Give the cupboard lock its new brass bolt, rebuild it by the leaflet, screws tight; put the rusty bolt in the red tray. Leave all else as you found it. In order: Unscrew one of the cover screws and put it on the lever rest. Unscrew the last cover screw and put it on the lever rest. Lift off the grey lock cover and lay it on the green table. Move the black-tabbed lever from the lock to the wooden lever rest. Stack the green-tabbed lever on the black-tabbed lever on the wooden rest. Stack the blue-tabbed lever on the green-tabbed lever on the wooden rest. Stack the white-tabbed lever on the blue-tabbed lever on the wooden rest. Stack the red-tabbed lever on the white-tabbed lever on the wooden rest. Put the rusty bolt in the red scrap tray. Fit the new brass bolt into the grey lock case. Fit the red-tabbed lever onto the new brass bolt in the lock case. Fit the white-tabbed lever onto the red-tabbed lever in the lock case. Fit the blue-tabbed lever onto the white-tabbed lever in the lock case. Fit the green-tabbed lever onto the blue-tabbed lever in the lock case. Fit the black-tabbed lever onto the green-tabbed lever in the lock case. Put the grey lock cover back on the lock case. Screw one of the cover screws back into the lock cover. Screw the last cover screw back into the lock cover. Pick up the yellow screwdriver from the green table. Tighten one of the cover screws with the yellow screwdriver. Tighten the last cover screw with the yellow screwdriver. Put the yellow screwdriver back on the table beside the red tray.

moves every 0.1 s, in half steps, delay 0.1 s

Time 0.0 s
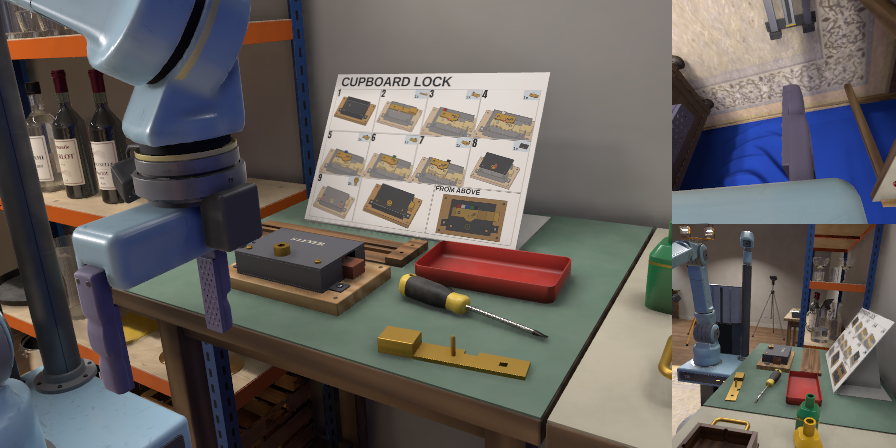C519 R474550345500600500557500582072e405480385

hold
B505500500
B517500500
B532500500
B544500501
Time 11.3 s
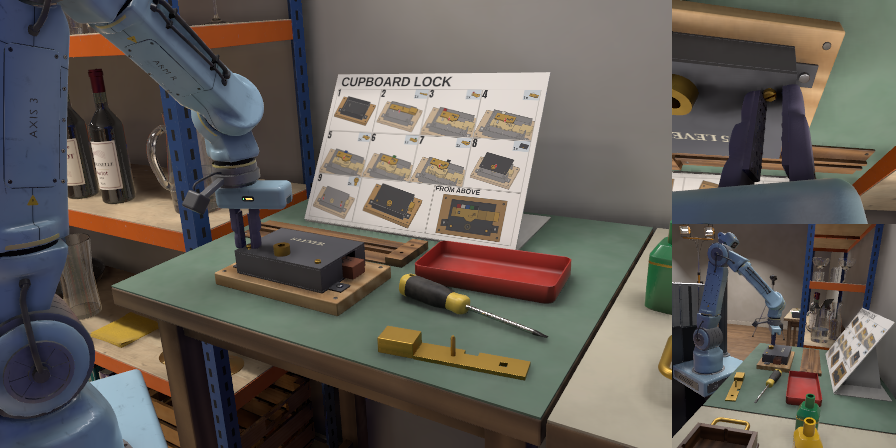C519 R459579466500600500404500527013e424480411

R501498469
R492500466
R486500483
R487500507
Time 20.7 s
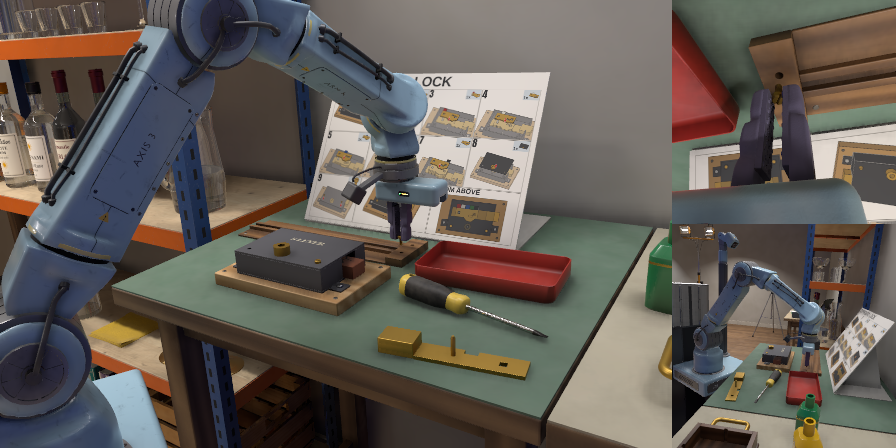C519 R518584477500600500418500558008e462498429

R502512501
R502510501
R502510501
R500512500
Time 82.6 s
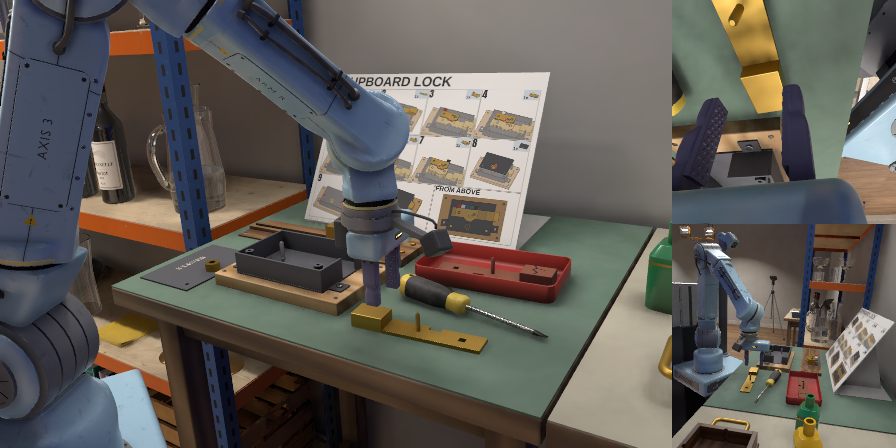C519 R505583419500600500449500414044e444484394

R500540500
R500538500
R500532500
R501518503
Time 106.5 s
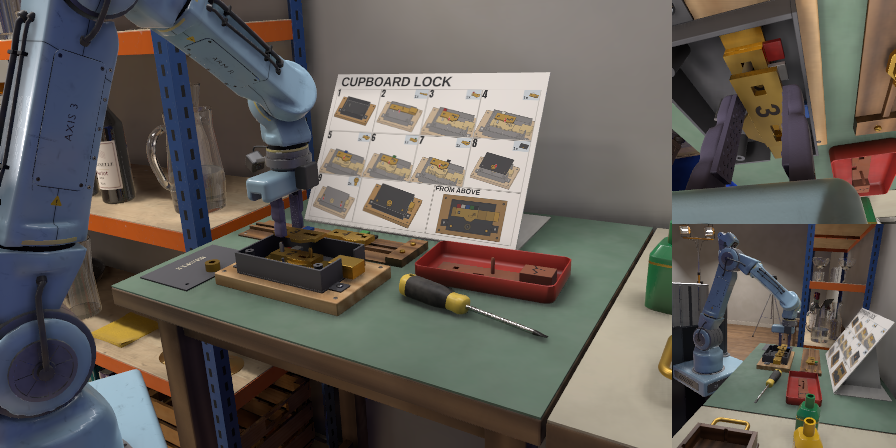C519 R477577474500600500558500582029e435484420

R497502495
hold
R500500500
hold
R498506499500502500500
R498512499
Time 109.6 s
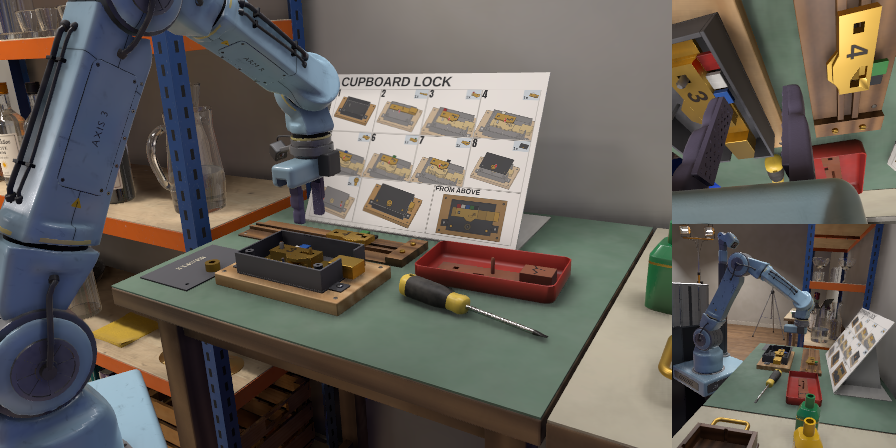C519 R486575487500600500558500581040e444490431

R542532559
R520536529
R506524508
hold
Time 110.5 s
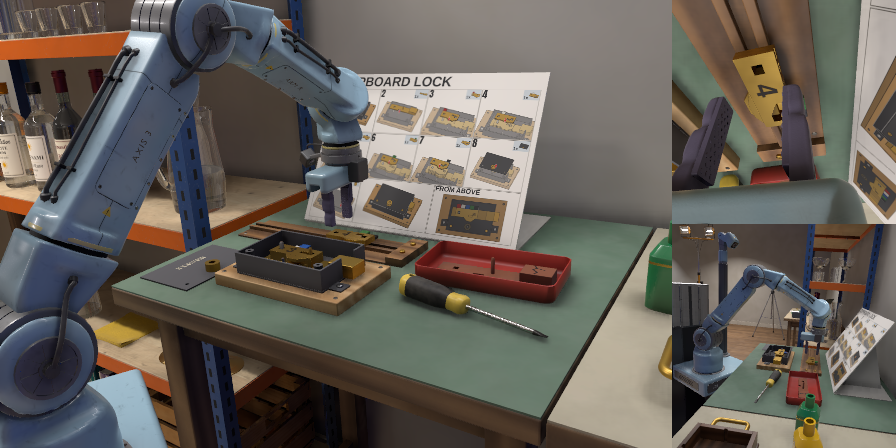C519 R497582503500600500558500581040e453500443

R500526500
R500526500
R501520498
R499508496
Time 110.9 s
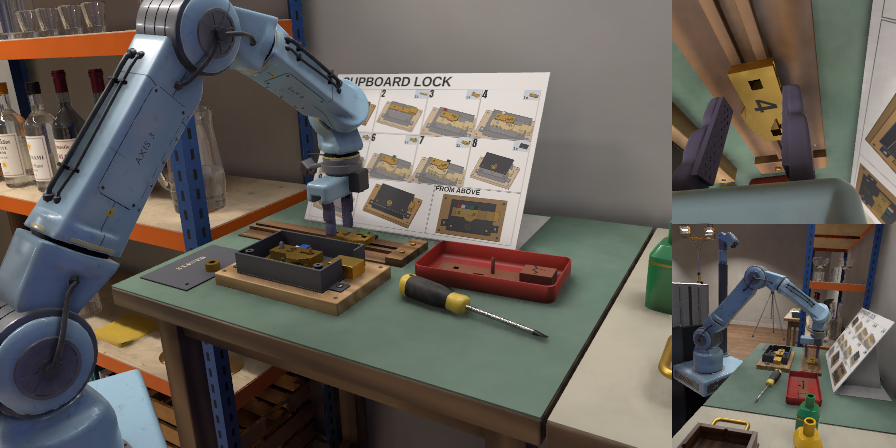C519 R497587503500600500558500582040e455501444

hold
R498500499
R498500499500498500461
hold
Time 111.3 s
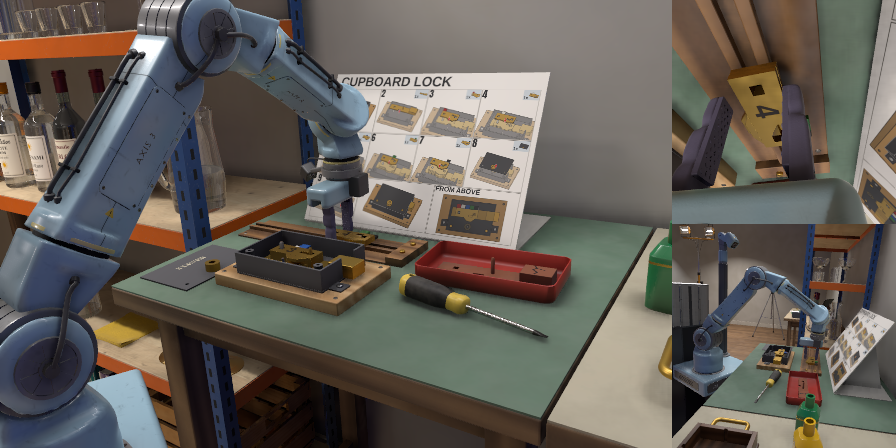C519 R497589503500600500558500582040e455501444

R500498500500500500500
hold
hold
hold
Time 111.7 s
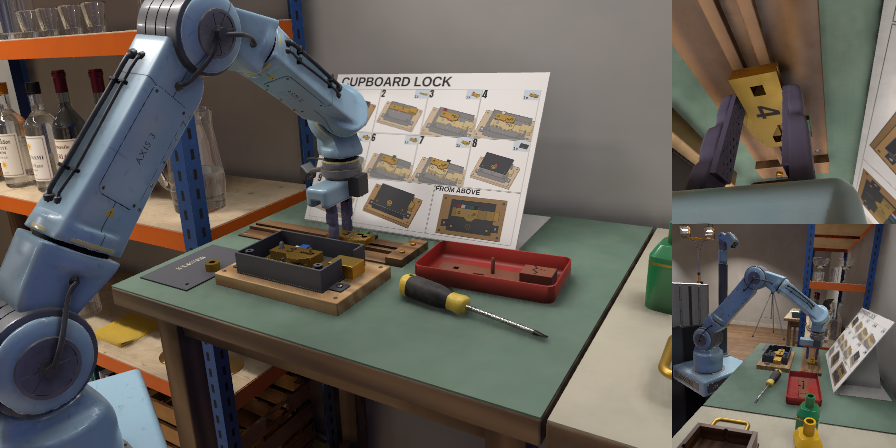C519 R497589503500600500557500582030e455501444

hold
hold
R500482500
R499460497
R486442479
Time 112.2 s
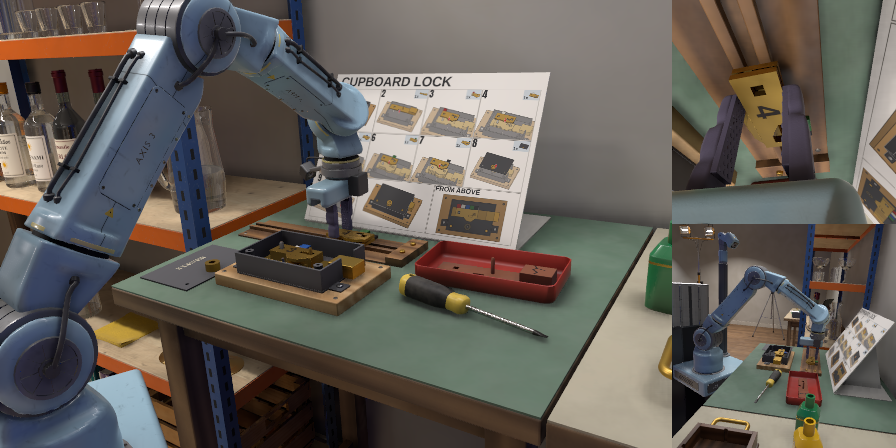C519 R497587503500600500557500582029e454501443

R468440455
R449458428
R436484409
R433498406
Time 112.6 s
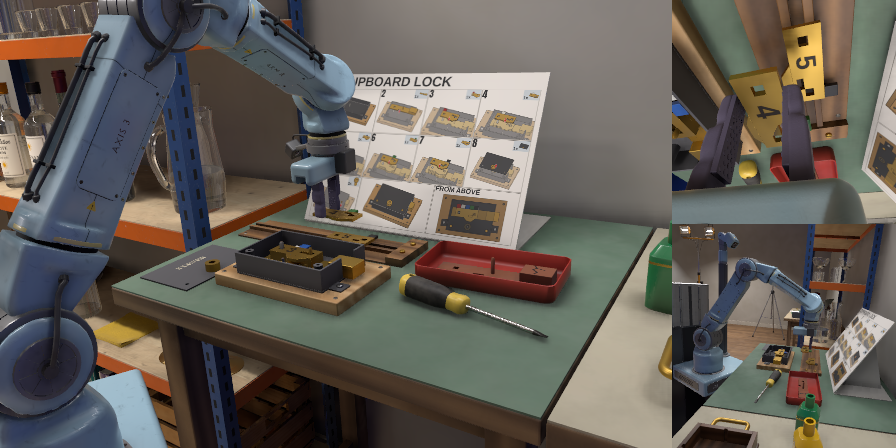C519 R491576493500600500557500582029e446492434

R437502414
R453506435
R472510462
R486508483
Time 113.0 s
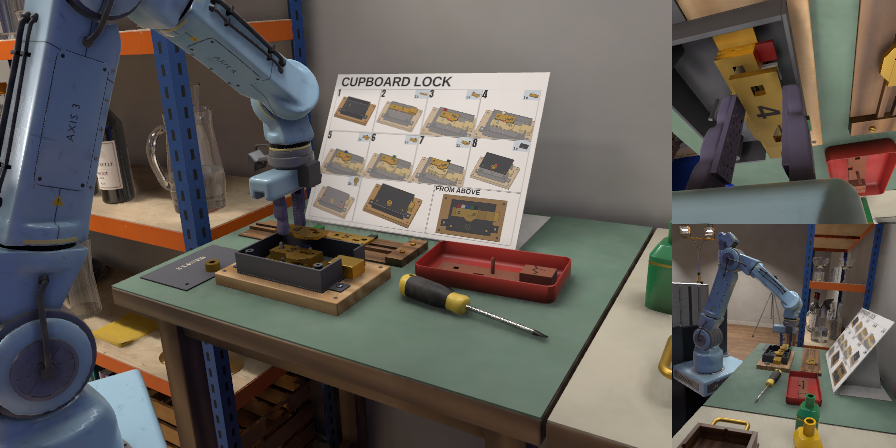C519 R478576475500600501557499582029e434484421

R497502495500502500500
hold
hold
R500506500
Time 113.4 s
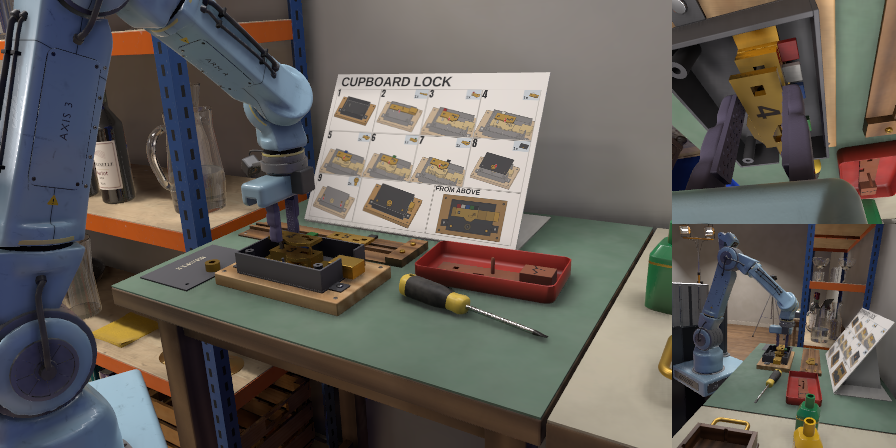C519 R476578473500600500558500581029e433483420

R500512500
R500516500
R500516500
R500514500
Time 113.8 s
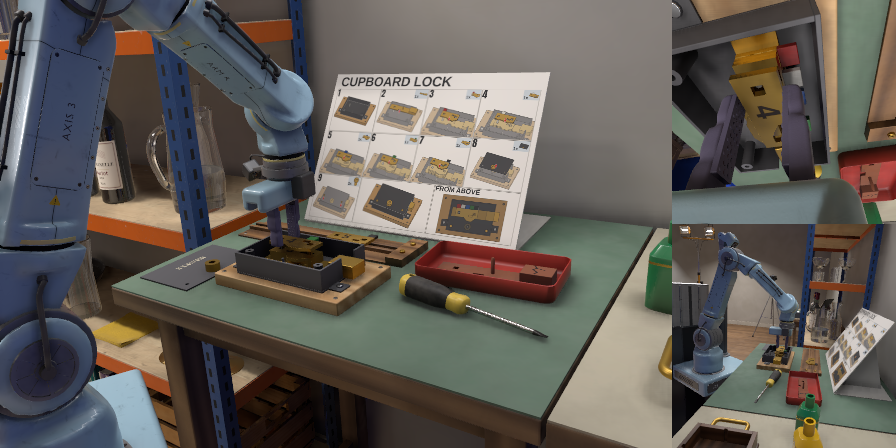C519 R476579473500600500558500581029e434483420

R500510500
hold
hold
R500502500500500500510
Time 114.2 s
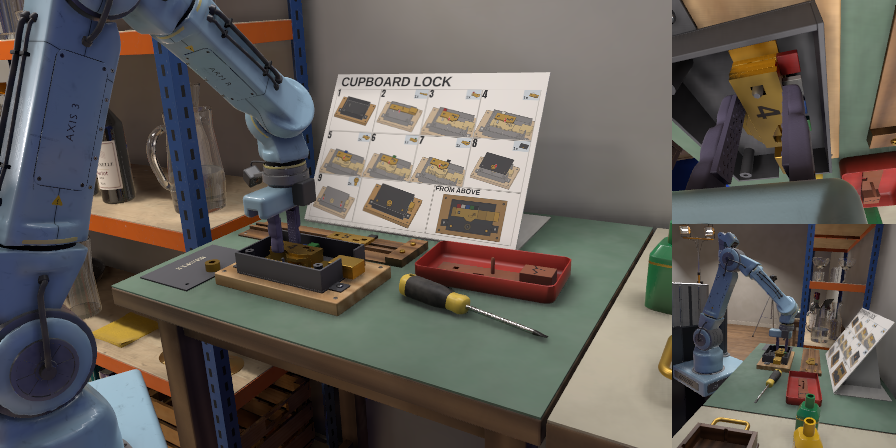C519 R476582473500600500558500581029e435484421

hold
hold
hold
R500494500
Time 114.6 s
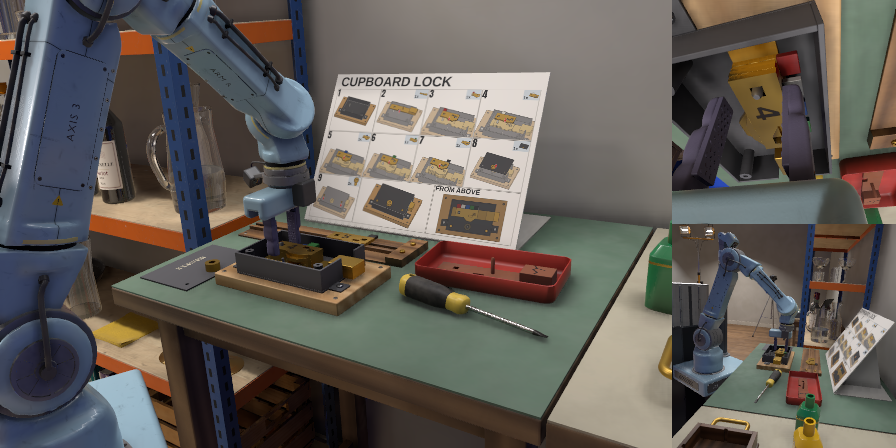C519 R476582473500600500558500581040e435484421

R501480503
R510470516
R525468535
R539478556
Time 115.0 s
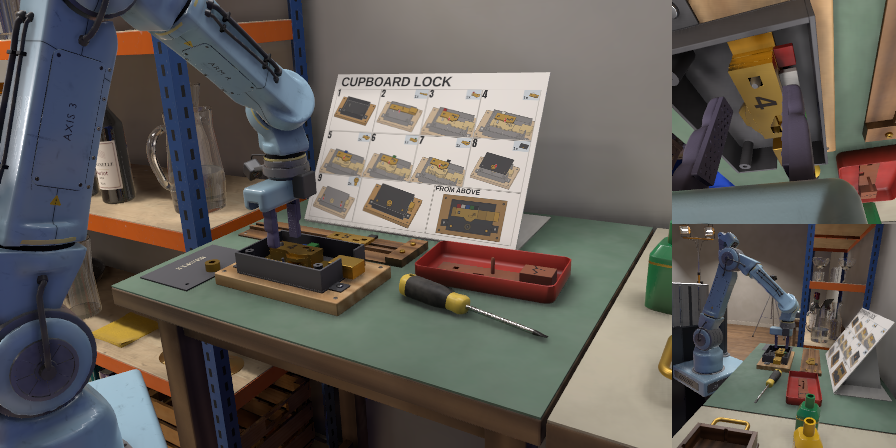C519 R477579473500600500558500581040e434484421

R551492572
R560500583e560540556
R560502583
R553512573
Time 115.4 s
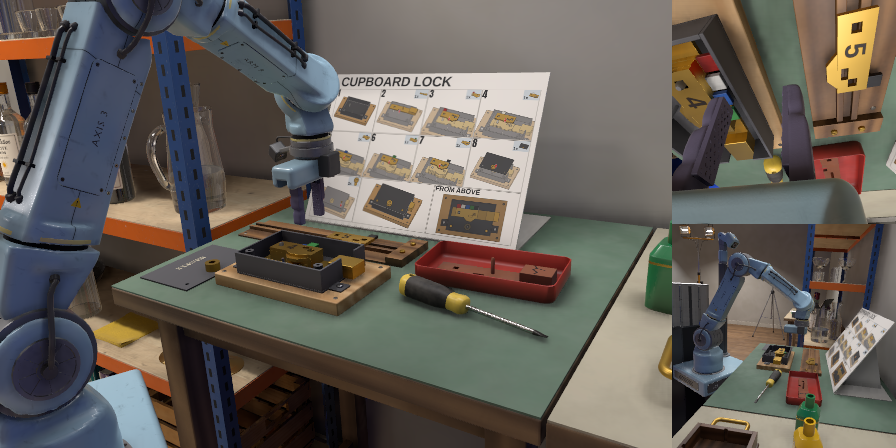C519 R488575489500600500558500581040e444490431

R542530561
R528540538
R513536519
R505522506
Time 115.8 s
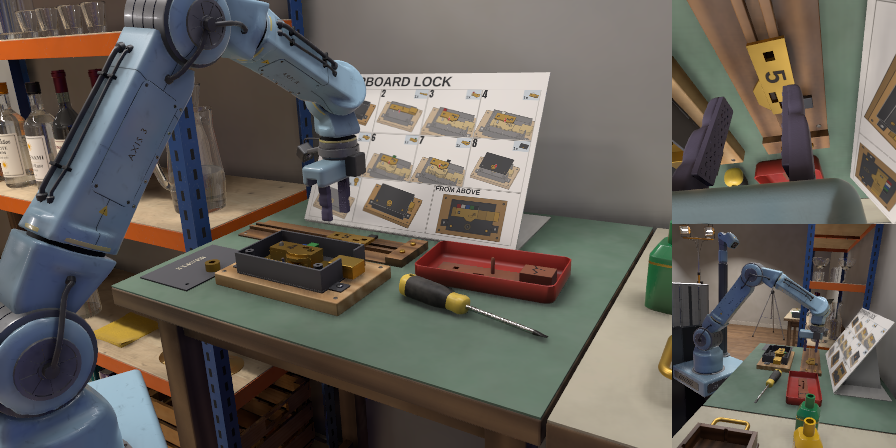C519 R497581502500600500558500581040e453499442

R500510500
hold
hold
hold
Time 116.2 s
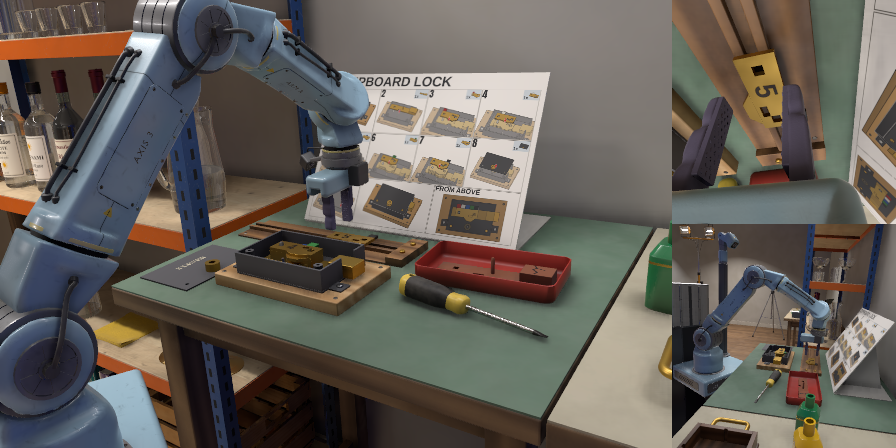C519 R497584503500600500558500582040e454500443

R500510500
R500520500
R502528501
R500526500
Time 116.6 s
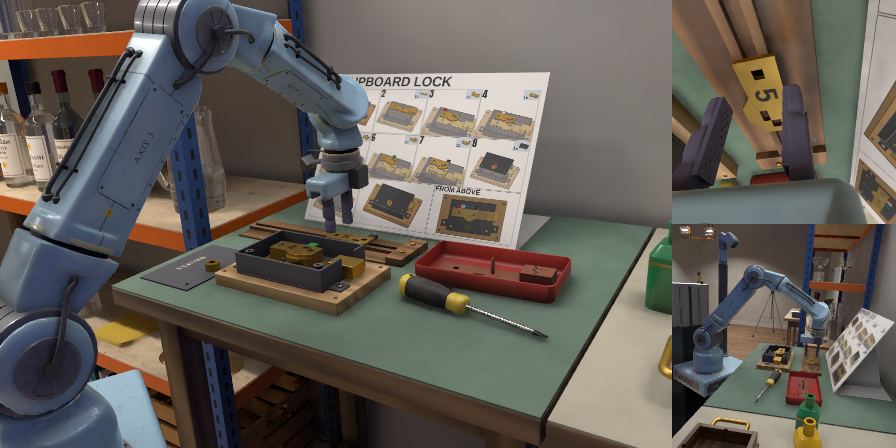C519 R497586503500600500558500581040e454501443

R499516497
R497506495
hold
hold
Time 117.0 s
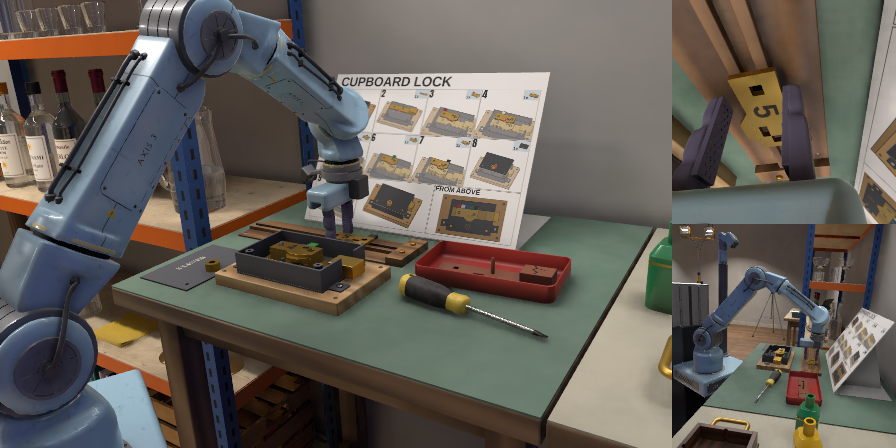C519 R497590503500600500558500582040e455501444

R500500500500500500461
hold
hold
hold
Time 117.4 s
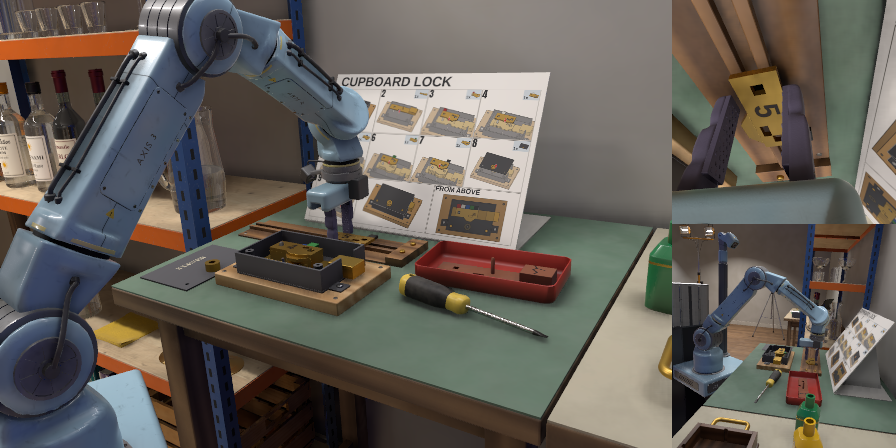C519 R497590502500600500558500581030e455501444

hold
hold
hold
hold
R500480500
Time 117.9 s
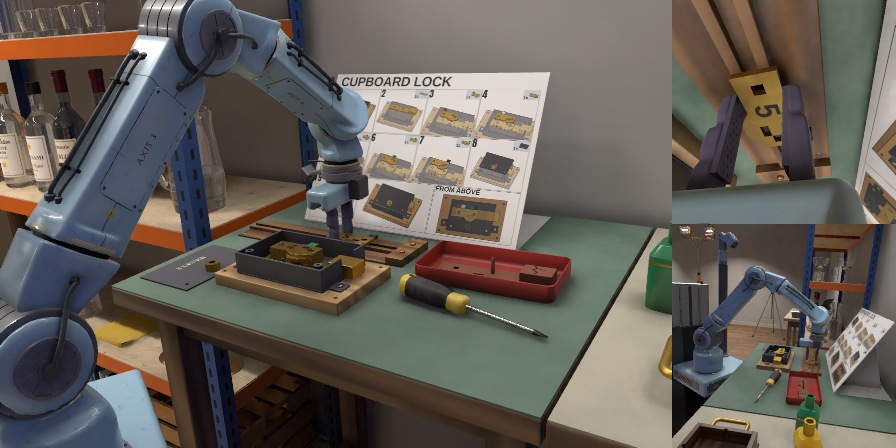C519 R497590502500600500558500581029e455501444

R499460497
R487438481
R471432460
R450452430
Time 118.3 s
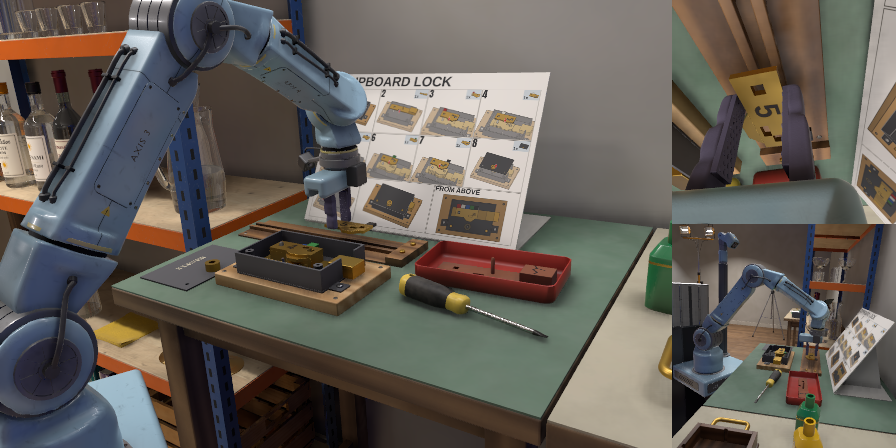C519 R497584502500600500558500582029e452498441

R434482408
R429498403
R435500411
R455506436
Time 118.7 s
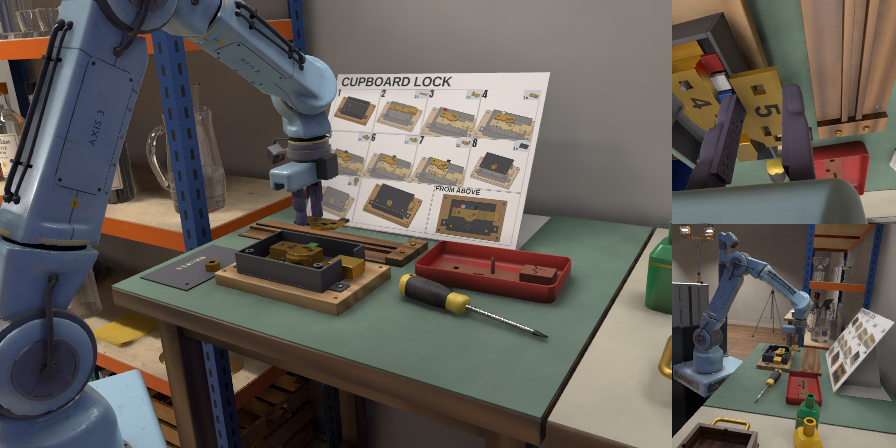C519 R483576483500600501558499581029e439487426

R471510460
R487508481
hold
hold
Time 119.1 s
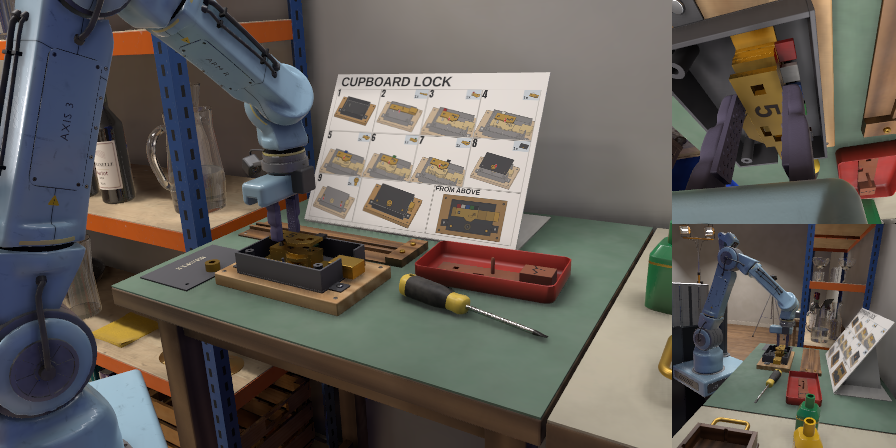C519 R476577473500600501558499581029e433483419

hold
R500506500
R500512500
R500516500
